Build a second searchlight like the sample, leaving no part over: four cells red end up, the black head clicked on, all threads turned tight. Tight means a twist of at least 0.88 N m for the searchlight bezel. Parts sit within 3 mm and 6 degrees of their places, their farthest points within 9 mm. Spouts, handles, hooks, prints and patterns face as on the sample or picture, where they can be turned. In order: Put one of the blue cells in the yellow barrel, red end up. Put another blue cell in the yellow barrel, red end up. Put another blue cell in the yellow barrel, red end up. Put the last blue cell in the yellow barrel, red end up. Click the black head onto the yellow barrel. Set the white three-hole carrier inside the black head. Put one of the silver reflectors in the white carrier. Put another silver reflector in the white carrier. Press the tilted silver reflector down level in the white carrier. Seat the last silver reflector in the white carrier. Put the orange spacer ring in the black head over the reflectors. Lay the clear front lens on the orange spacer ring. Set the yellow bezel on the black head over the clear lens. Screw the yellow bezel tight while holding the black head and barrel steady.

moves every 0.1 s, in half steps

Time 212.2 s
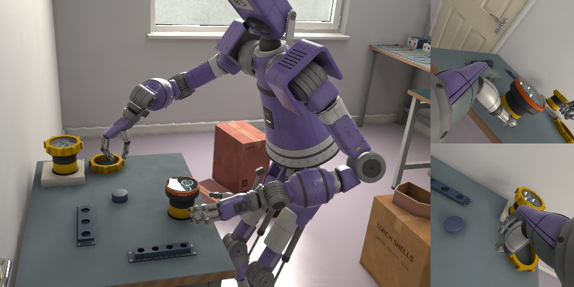C524 R429673615510599490405507470025t515527624i521567625m504567625r487568622e475633697 L503681559417528548550500587096t515512623i521396625m504393625r488393622e624647569

R576482418506462498500e483506451
R577480416506462498500e483508442
R576482418506462498500
R576482418506462498500
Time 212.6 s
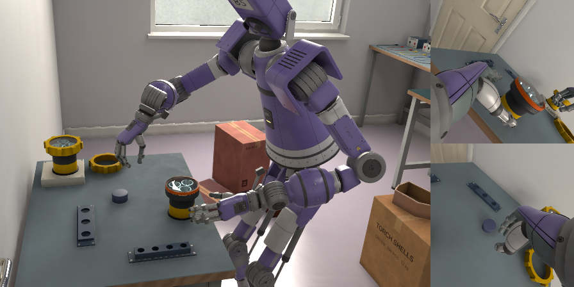C524 R446669598513599498417510446025t515527624i521567625m504567625r487568622e471634685 L503681559417528548550500587096t515512623i521396625m504393625r488393622e624647569

R576482418506462498500
R577482416505462497500
R578482418505462497500
R576482418506462498500e493490415
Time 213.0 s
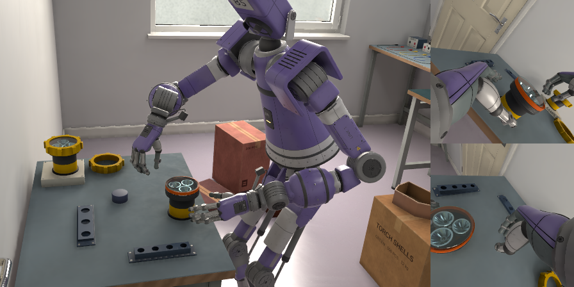C524 R463665581513599506435514425025t515527624i521567625m504567625r487568622e469635669 L503681559417528548549500587096t515512623i521396625m504393625r488393622e624647569

R576482420506462498500
R576482418506462498500
R570488426506466498500
R559492439504472499500
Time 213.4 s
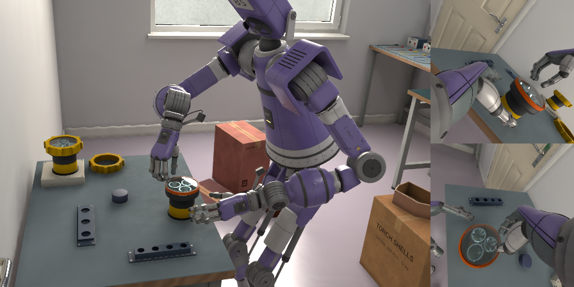C524 R478662564511598515457518411025t515527624i521567625m504567625r487568622e470632650 L503681559417528548549500587096t515512623i521396625m504393625r488393622e624647569

R539504461502482499500
R518514481500492500500
R503516495
R500512500
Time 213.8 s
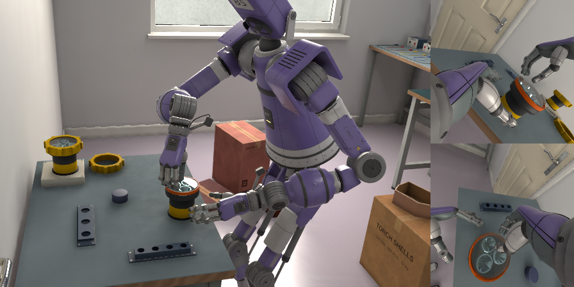C524 R484664559510598517465519408025t515527624i521567625m504567625r487568622e472633644 L503681559417528548549500587096t515512623i521396625m504393625r488393622e624647569

R500510500
R500508500
R501504502
R499504502
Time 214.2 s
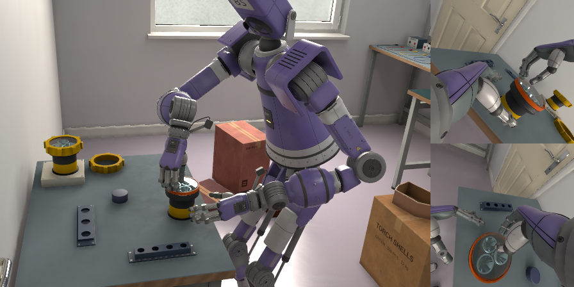C524 R484665559510598516465519408025t515527624i521567625m504567625r487568622e472633645 L503681559417528548550500587096t515512623i521396625m504393625r488393622e624647569

R501502504
R502502506
R503502505
hold
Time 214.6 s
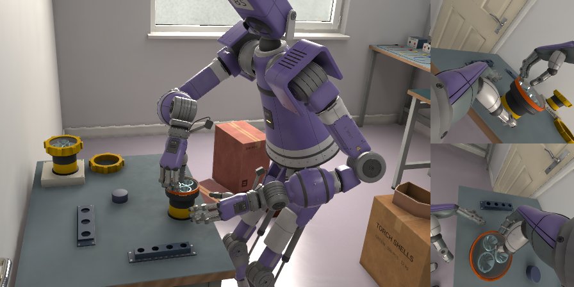C524 R484666560510598516465519408025t515527624i521567625m504567625r487568622e472634646 L503681559417528548550500587096t515512623i521396625m504393625r488393622e624647569

R501500504
R501496504
R501488502
R500476500
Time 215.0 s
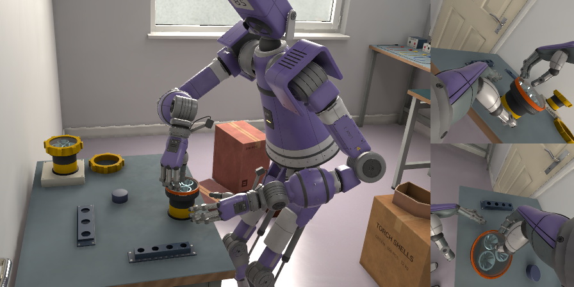C524 R484665561510598516465519408025t515527624i521567625m504567625r487568622e472634646 L503681559417528548550500587096t515512623i521396625m504393625r488393622e624647569

R500464500
R500460500
R500466500
R500476500
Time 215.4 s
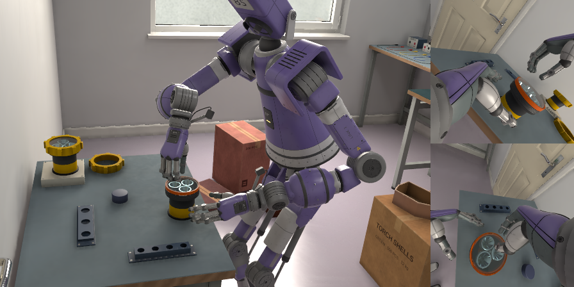C524 R484658561510598516465519408025t515527624i521567625m504567625r487568622e471631644 L503681559417528548550500587096t515512623i521396625m504393625r488393622e624647569

R500488500
hold
R500500500
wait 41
R492502508500504500500
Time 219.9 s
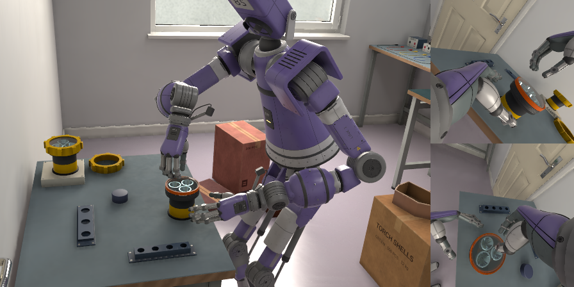C524 R484656561510598516465519408025t515527624i521567625m504567625r487568622e470630644 L503681559417528548550500587096t515512623i521396625m504393625r488393622e624647569

R480506520498508501500e490500523
R462510537498518501500e487504547
R446514553496526499500
R433518569494532500500
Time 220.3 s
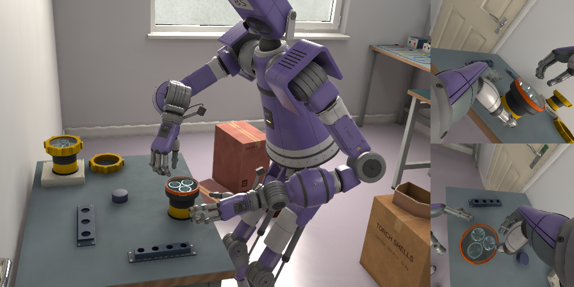C524 R477658568512598513454517413025t515527624i521567625m504567625r487568622e468631653 L503681559416528548550500587096t515512623i521396625m504393625r488393622e624647569

R425524579494536502500
R420522583494538502500
R420522581494538502500
R420522581494538502500
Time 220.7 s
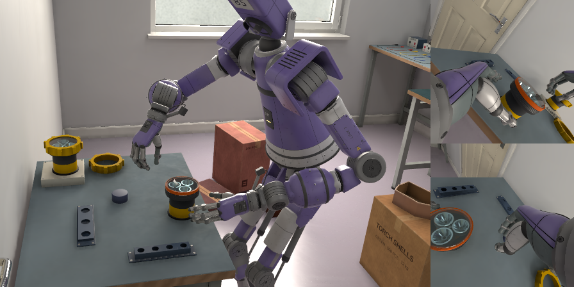C524 R458663586514599504430512430025t515527624i521567625m504567625r487568622e469634672 L503681559417528548550500587096t515512623i521396625m504393625r488393622e624647569

R420524583494540502500e511496582
R422524582494540502500
R422522582494538502500
R420524583494538502500
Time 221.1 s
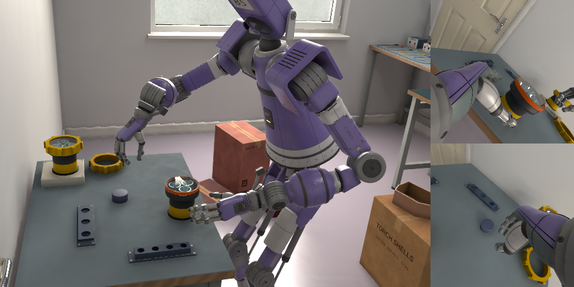C524 R443667601513599496414509450025t515527624i521567625m504567625r487568622e472633689 L503681559417528548550500587096t515512623i521396625m504393625r488393622e624647569

R422522580494538502500
R420524583494540502500
R420524583494540502500e513488544
R422524580494538502500
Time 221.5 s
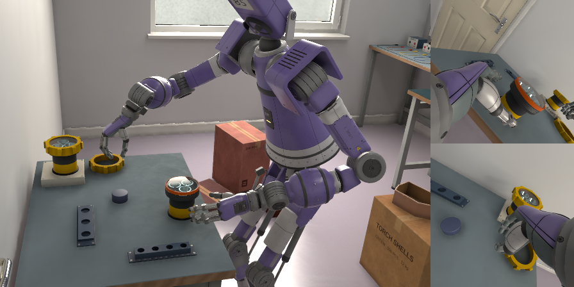C524 R424673620510599487402507479025t515527624i521567625m504567625r487568622e475632699 L503681559417528548550500587096t515512623i521396625m504393625r488393622e624647569

R422522580495538503500
R424522582495538503500
R424522580494538502500
R430522574496536501500
